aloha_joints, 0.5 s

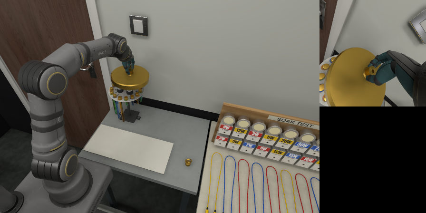R joints -8 13 -15 91 11 40 -12, 565 -22 320, 0 1 -100, 100 -1 0, 20, tips 8 23 103, 20 54 105, 7 58 106. Torso joints 579. Base. Camera -151 -391 847, 69 21 -69, 30 -95 1
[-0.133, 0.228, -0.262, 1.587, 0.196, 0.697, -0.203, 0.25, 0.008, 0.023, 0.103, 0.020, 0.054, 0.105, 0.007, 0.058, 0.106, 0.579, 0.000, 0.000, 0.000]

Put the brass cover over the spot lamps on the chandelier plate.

[-0.199, 0.222, -0.255, 1.622, 0.128, 0.661, -0.104, 0.06, 0.017, 0.058, 0.086, 0.018, 0.039, 0.099, 0.004, 0.036, 0.095, 0.579, 0.000, 0.000, 0.000]
